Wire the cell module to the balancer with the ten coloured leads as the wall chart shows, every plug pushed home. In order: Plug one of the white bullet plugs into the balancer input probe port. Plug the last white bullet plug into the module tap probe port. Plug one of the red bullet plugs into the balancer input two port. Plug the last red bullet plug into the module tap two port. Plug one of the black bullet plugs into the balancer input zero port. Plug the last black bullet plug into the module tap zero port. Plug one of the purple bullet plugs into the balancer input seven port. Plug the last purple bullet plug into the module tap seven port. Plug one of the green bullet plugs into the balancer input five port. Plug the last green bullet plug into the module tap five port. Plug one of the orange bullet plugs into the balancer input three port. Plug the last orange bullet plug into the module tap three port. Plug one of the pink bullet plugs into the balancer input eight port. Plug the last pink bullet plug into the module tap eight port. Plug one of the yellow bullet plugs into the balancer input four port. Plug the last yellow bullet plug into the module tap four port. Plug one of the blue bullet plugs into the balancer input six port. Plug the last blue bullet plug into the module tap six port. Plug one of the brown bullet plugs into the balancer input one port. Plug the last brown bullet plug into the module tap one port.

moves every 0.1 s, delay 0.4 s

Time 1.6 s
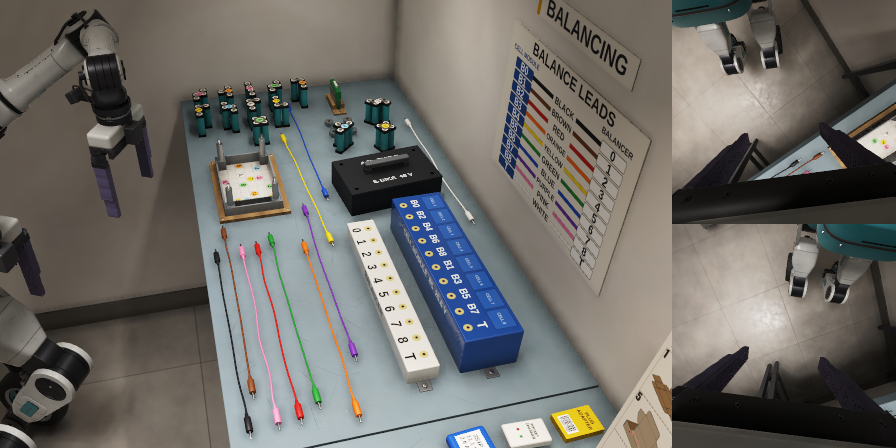C539 R368714449500600500527500596128e314659398 L399710532500600500527500596128e373655602

hold
R500498500 L500498500
R500493500e500493500 L500493500e500493500
R500487500e500486500 L500487500e500486500
R500481500e500481500 L500481500e500481500
R500477500e500479501 L500476500e500479499
R500475500e500478501 L500475500e500478499
R500478500e500479500 L500478500e500479500
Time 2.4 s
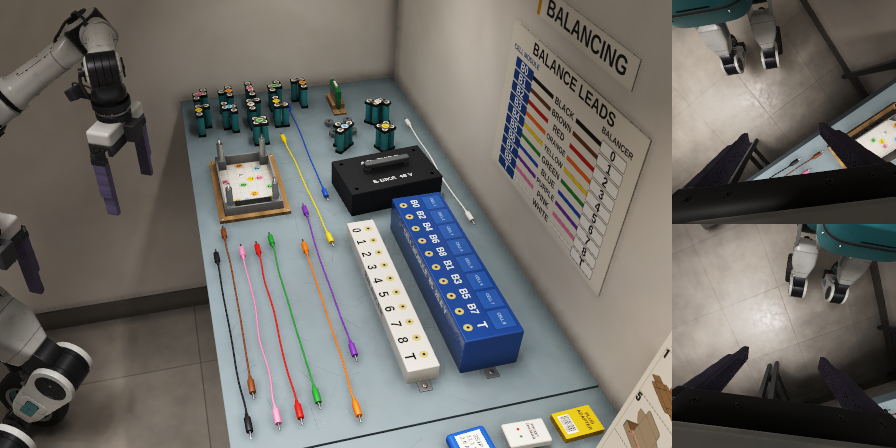C539 R368712449500600500527500596128e314657398 L399708532500600500527500596128e373654601

R500479500e500479500 L500479500e500479500
R500480500e500480500 L500480500e500479500
R500480500e500480500 L500480500e500480500
R500481500e500480500 L500481500e500480500
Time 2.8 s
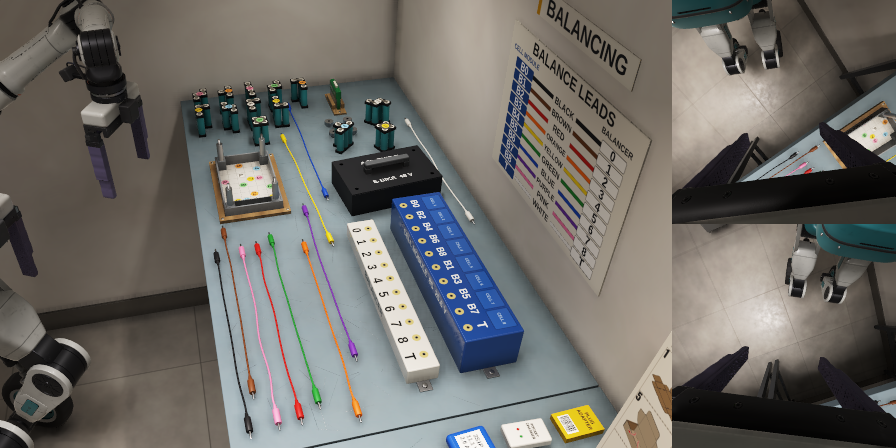C539 R368701449500600500527500596128e314648398 L399698532500600500527500596128e373645601

R500481500e500480500 L500481500e500480500
R500480500e500480500 L500480500e500480500
R500479500e500480500 L500479500e500480500
R500480500e500480500 L500481500e500480500
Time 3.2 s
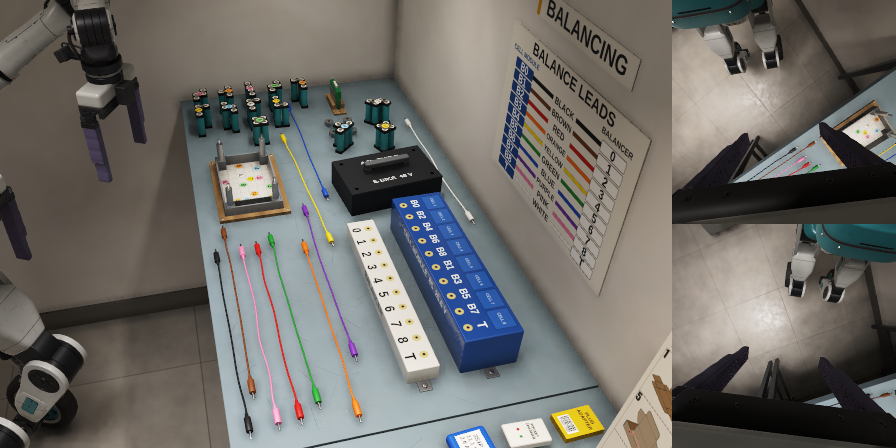C539 R368692449500600500527500596128e314639398 L399688532500600500527500596128e373636601

R500482500e500481500 L500482500e500481500
R500485500e500483499 L500485500e501483501
R500490500e500486499 L500490500e501486501
hold
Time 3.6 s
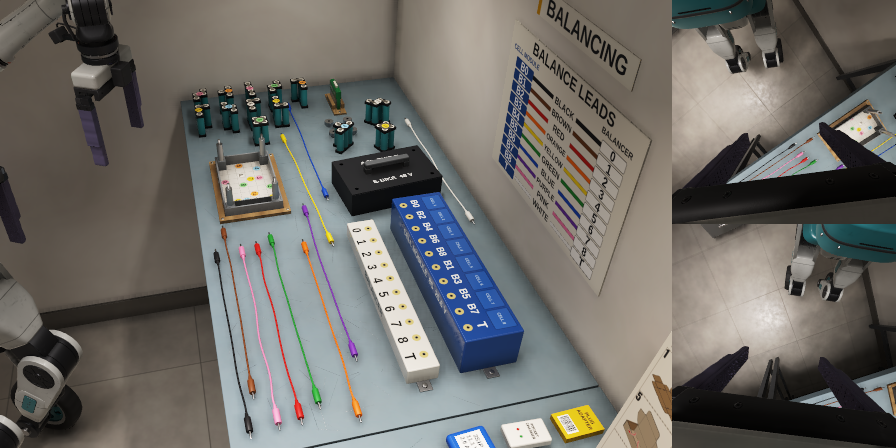C539 R368683449500600500527500596128e314630398 L399679532500600500527500596128e373627601

hold
hold
hold
hold
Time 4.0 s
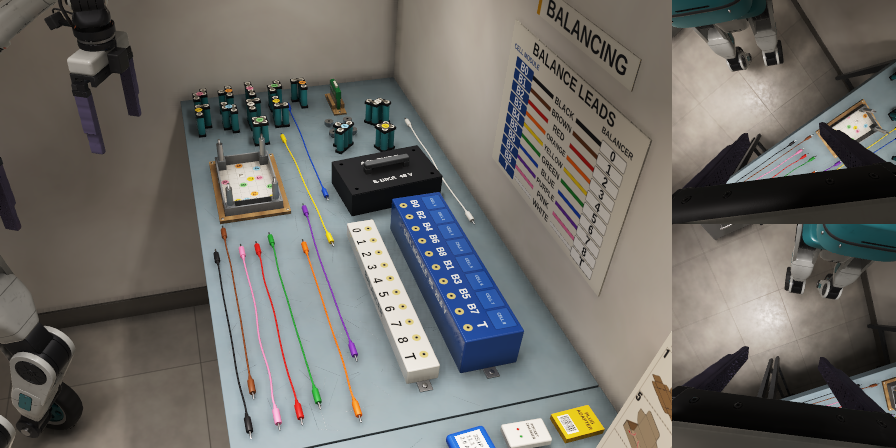C539 R368677449500600500527500596128e314622398 L399674532500600500527500596128e373619601

B502500502
B510500510
B523500522
R503501500 B537501535
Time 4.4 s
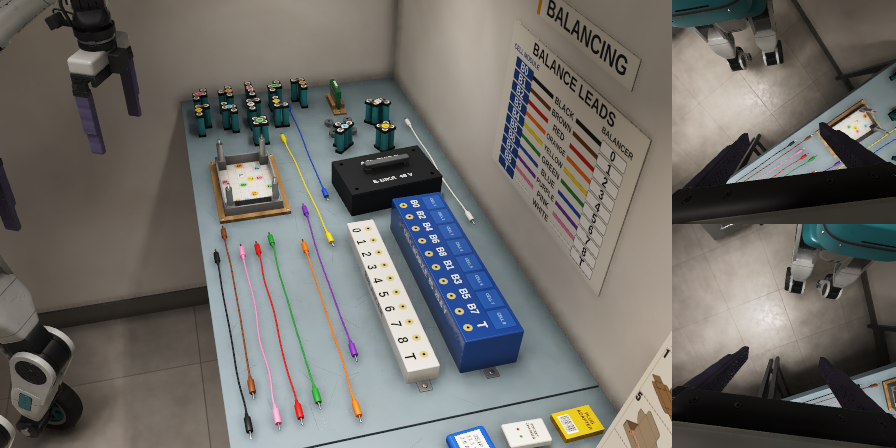C539 R368678449500600500527500596128e314622398 L399674532500600500527500596128e373619602

L503502501 B548502546
R502501501 B555503553
B558503556
B557503555
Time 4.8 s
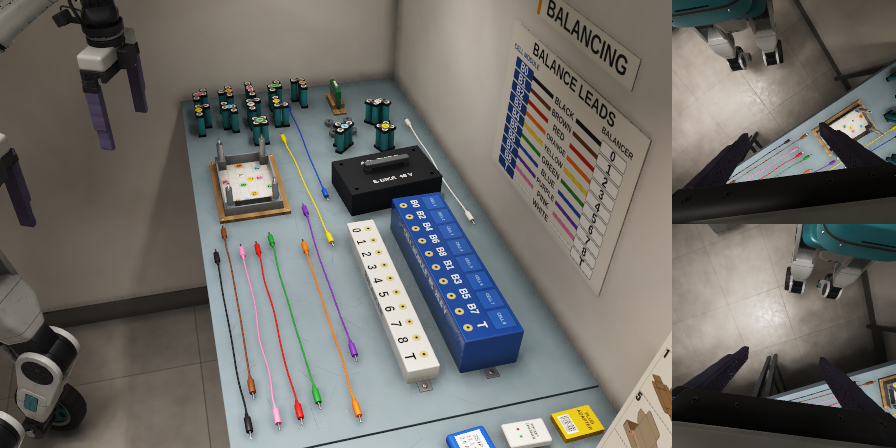C539 R377677451500600500522500597128e322622398 L405673536501600500522500597128e375619603

B551502549
B541502540
B529501529
B515501516
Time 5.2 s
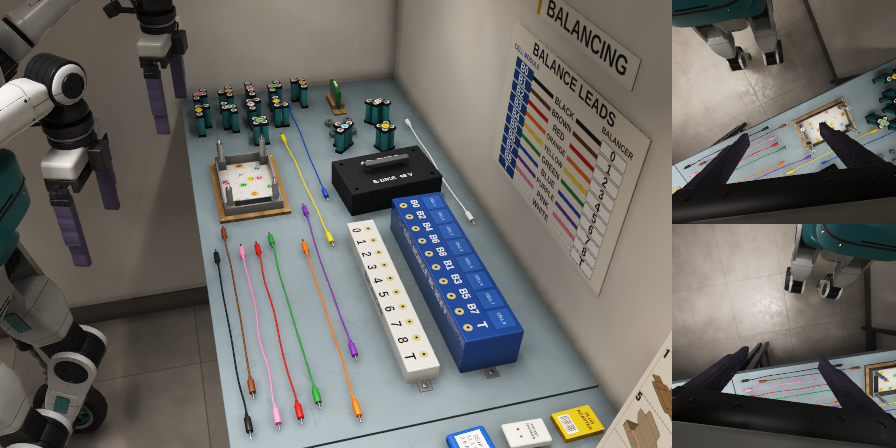C539 R412678463500600500506500600128e364622401 L425674551500600500506500600128e383619612

R498499499 B507500501
L498498498 B513500486
B527499473
R504502499 B541499461
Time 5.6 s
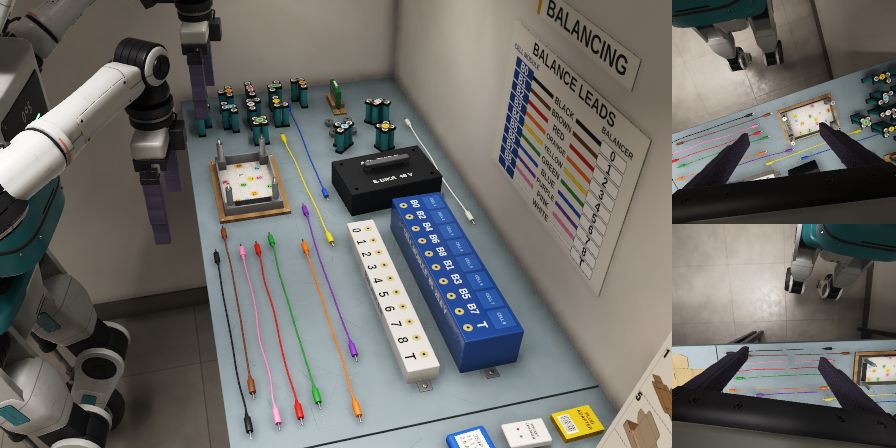C539 R434678475499600500495500600128e398622409 L437674564500600500495500600128e389619621

B552498452
L501501499 B558497447
R500500499 B558497446
L501500499 B555497448
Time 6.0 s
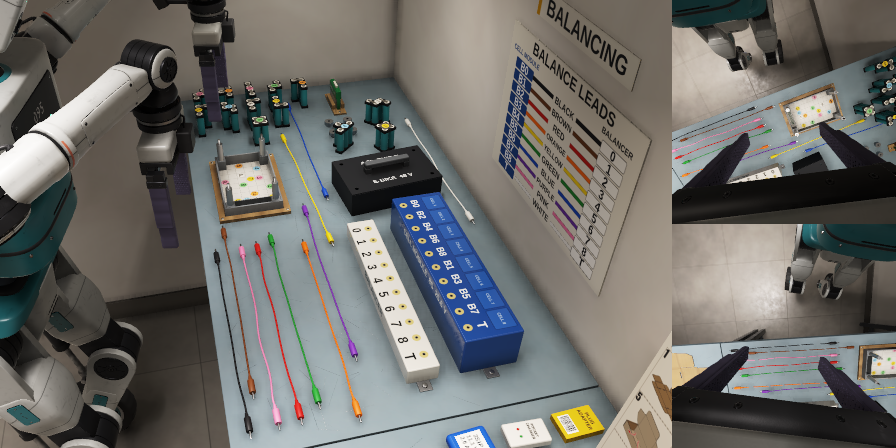C539 R439677469500600500500500600128e401622407 L447673558501600500500500600128e400619619

B548498454
B538499464
B524499476
B510499490
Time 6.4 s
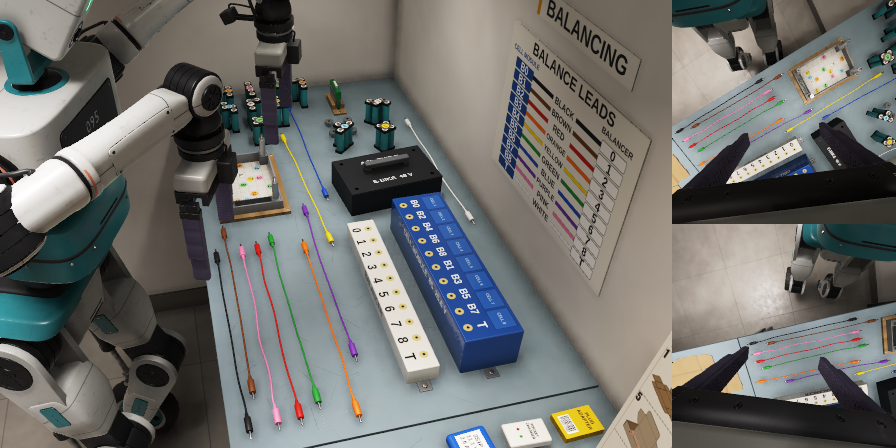C539 R456678451500600500517500599128e407622396 L479674537500600500517500599128e440619606

L497498502
L498499502
hold
hold
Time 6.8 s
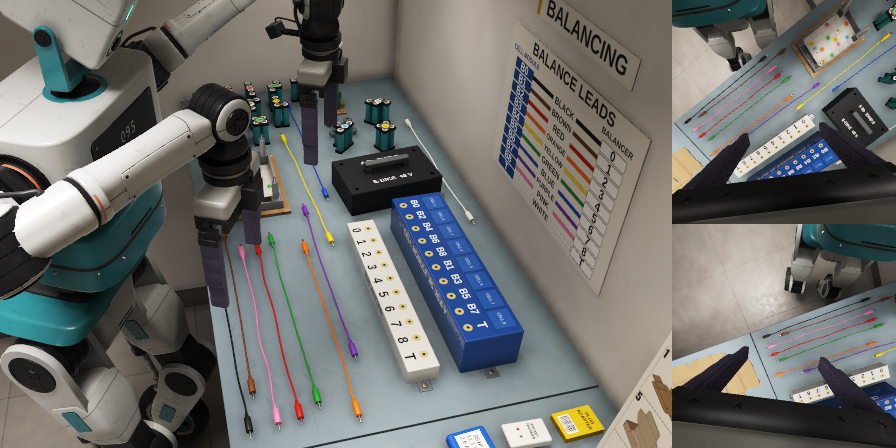C539 R465678439499600500526500596128e411622388 L496674522500600500526500597128e468619592

R501500500
hold
hold
hold
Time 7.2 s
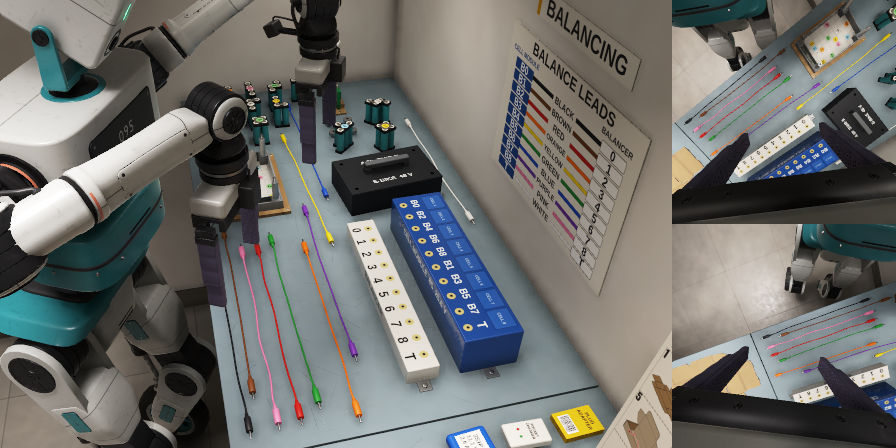C539 R464678439500600500526500597128e410622388 L495674523500600500526500597128e468619592

R497501493500497499500 L498501491495499502500
R492503483500492498500 L495502480489497504491
R486505470500487498500 L492501466482493506500
R482507460499482497500 L490497453474490509482
R480507455499480496500 L491486444468486513500e502519515
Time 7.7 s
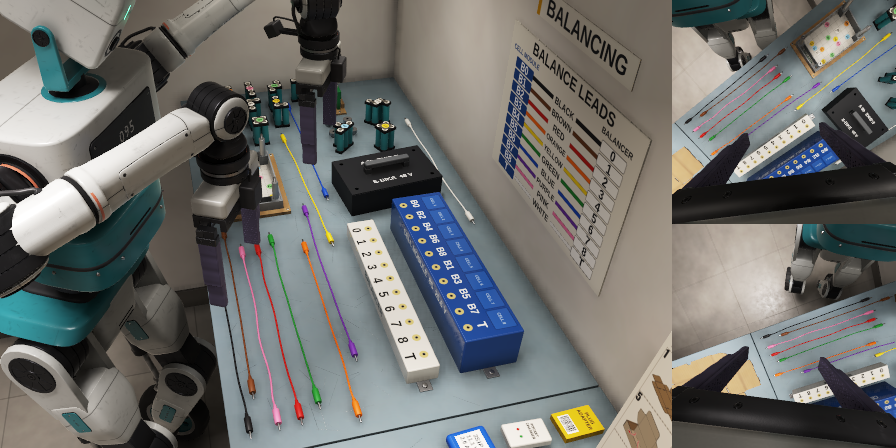C539 R464678439500600500526500597128e411622388 L495674523500600500526500597128e468619592

R480507457500481496500 L495475440464482515491e501520516
R484505467500485497500 L503464445463478517500e500522517
R491503479499490499500 L512456454464477518491e499522517
R497501491499495500500 L523451465466476519500e497520517
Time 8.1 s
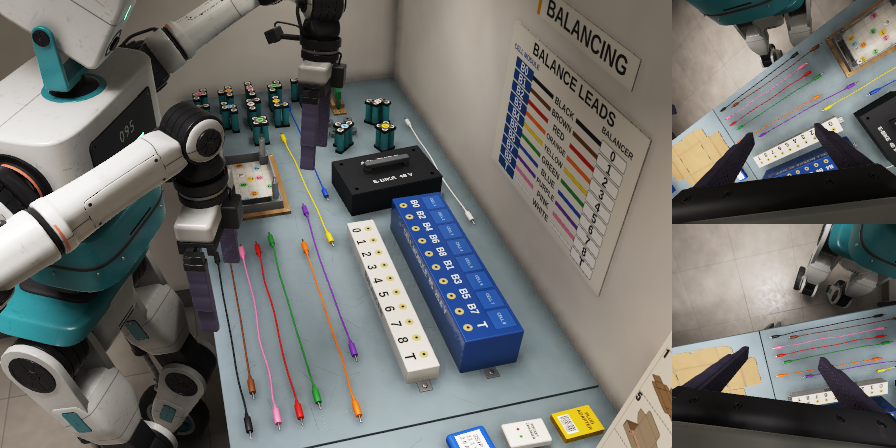C539 R458680427504600500507500600128e400629380 L492674509492596473515528595110e470625595

R499501498 L532449476467474520491
L541449488468473520500
L549452500470472521491
L556459514471472521500
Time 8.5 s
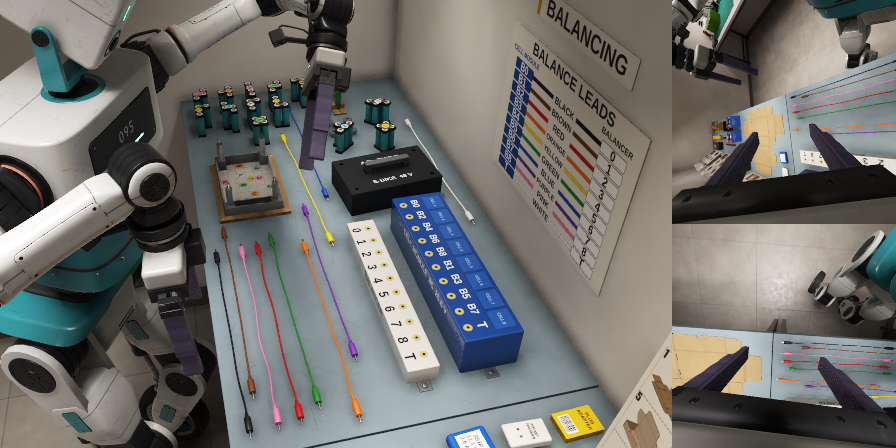C539 R451682413509600502484500599128e385638373 L492659485487565425476571566092e470633602

L560467525473472521491
L563476536475471521500
L562485544476471521491
L559496552477471521500
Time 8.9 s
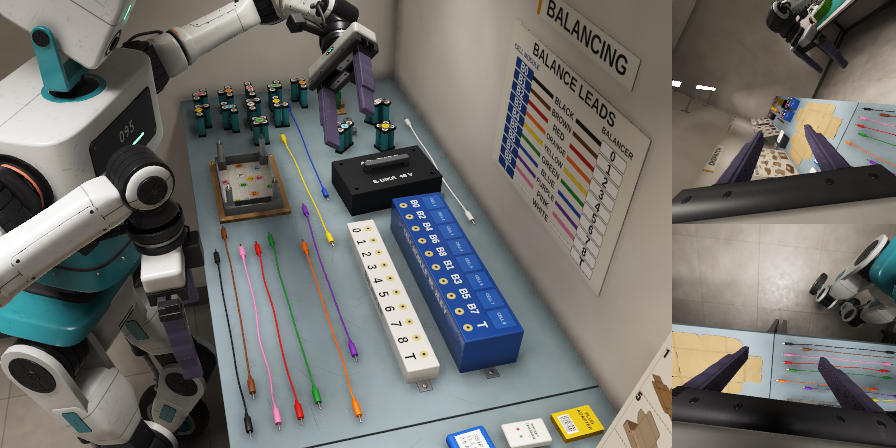C539 R451682412508600501482500598128e385638373 L510637479510522403435575510074e468640608

L556506559479471521491e483471504
L550515564482472520500e486479503
L543524566484472520500e490492505
L535531567485472520500e495507508
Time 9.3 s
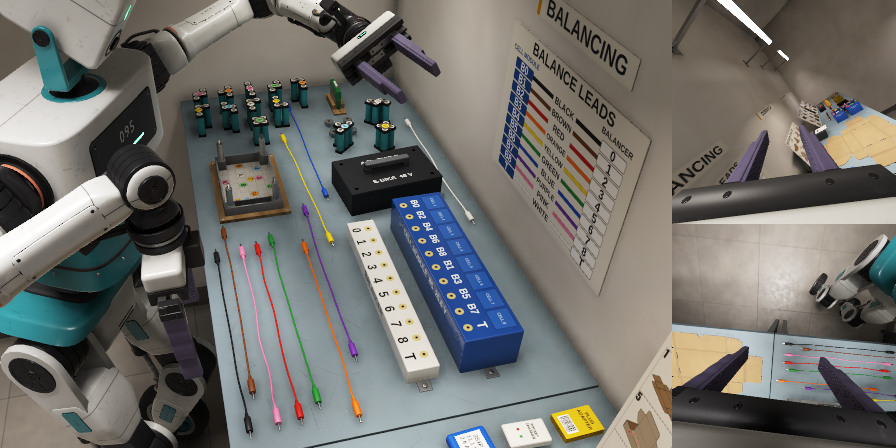C539 R451682412508600501483500598128e385638373 L537627493549495413422543454056e462637614

L527538567487473519500e498519511
L518543566488474519500e497518511
L510546565489475519500e496515509
L502547564490475518500e495512508
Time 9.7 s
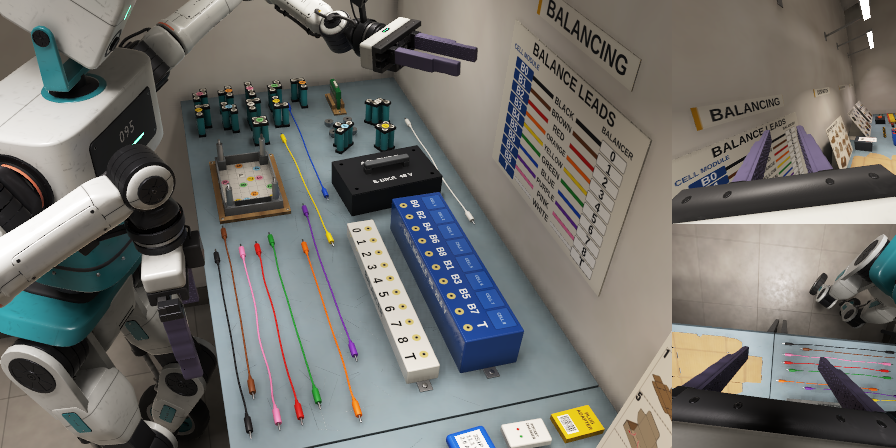C539 R451682412508600501483500598128e385638373 L559632520582494443443501418047e456629616

L495550563491475518500e495510507
L486551560492475518500e495507506
L479551558493475518500
L472550555495476519500
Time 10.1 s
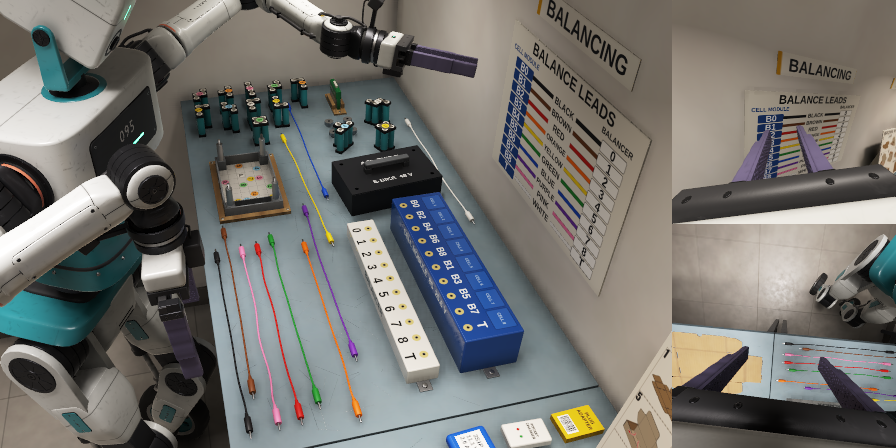C539 R451682412508600501483500598128e385638373 L568651549597514479483472405047e455637621

L465549552496476519500e495511506
L457546549497476519500
L452544546497476519500
L446539542499476519500
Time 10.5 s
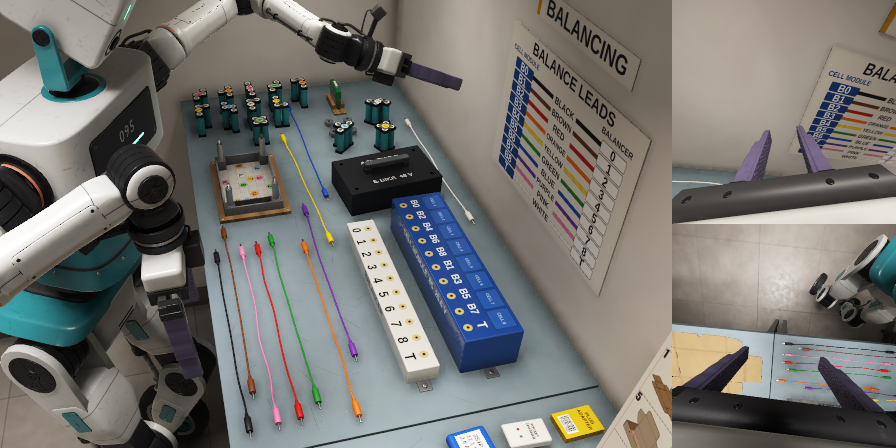C539 R451682412508600501483500598128e385638373 L563673577591540512528462412047e452641625

L442536538500477519500
L444528532501480518500e494502504
L452520525501484516500
L471511518501489510500
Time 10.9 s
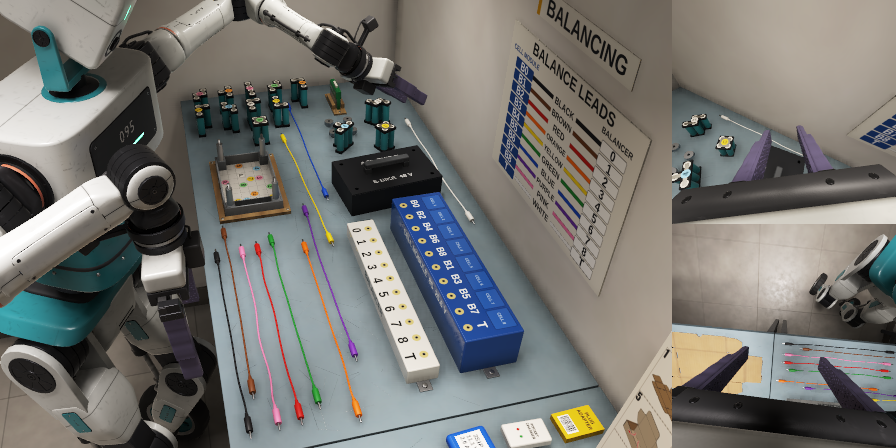C539 R451682412508600501483500598128e385638373 L545694599567564538567472431047e449646628

L489507515501494505500
L505507523501497503500
L518509533501497503500
L530510540
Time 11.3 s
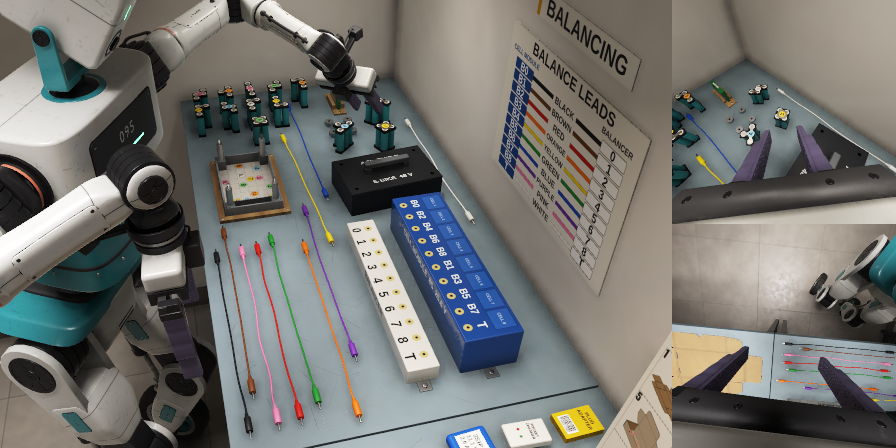C539 R451682412508600501483500598128e385638373 L521707614534577554589493454047e445648630

L537509544500500500500
L540509546
L542509546
L542509545
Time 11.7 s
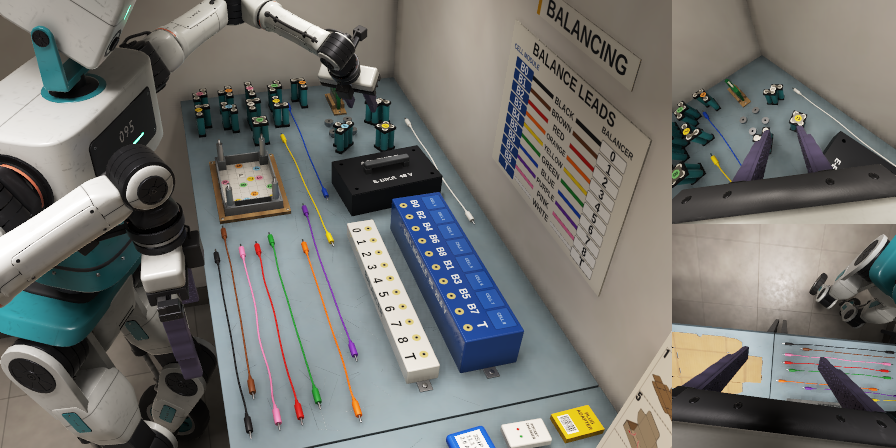C539 R451682412508600501483500598128e385638373 L522711624524579557592500461047e446649631

L540510543
L533515535
L525521526
L515528515
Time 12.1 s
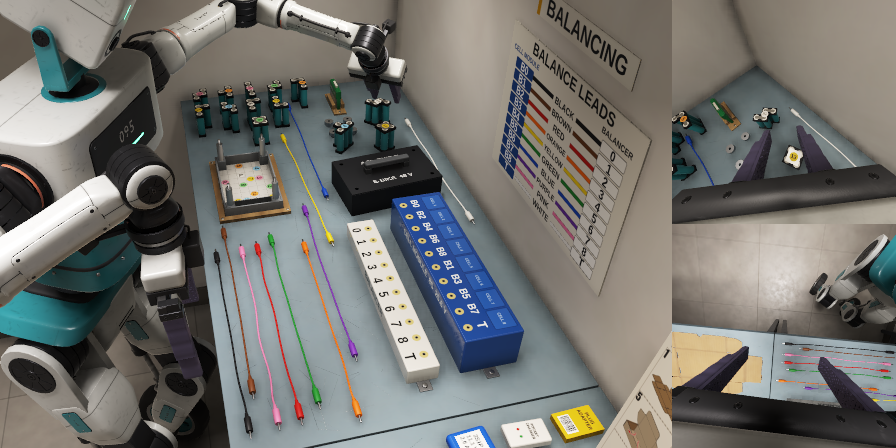C539 R451682412508600501483500598128e385638373 L539716644523579557592501462047e452649626

L507531505
L503525501
L501516500
L501507499
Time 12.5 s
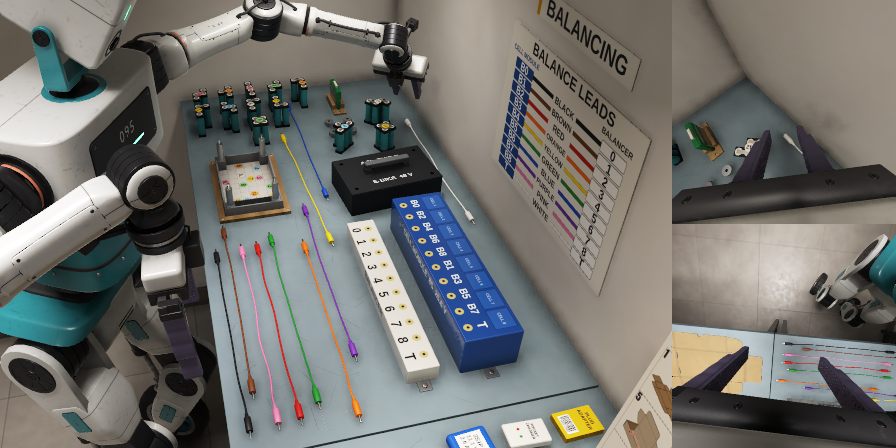C539 R451682412508600501483500598128e385638373 L552723660523579557592501462047e464653616

L501502499
hold
hold
hold
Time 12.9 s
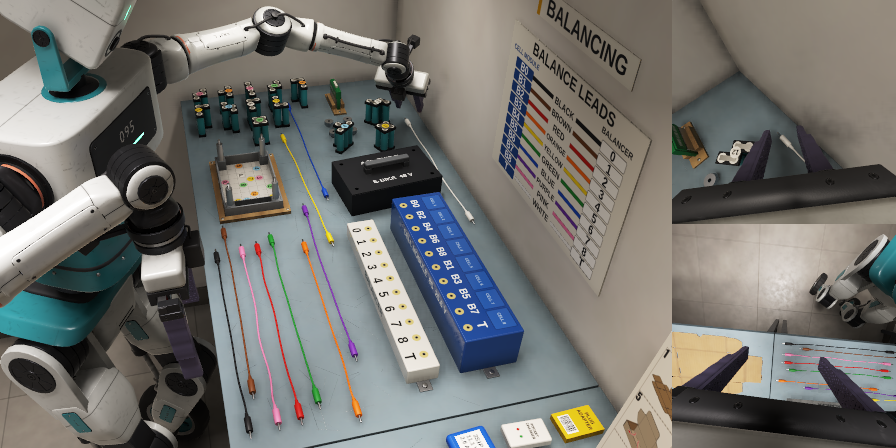C539 R451682412508600501483500598128e385638373 L554734661524579557592500461047e467659613

L500507501
L499514501500501500500
L499521501500502500500
L499523501
L500518500500501500500
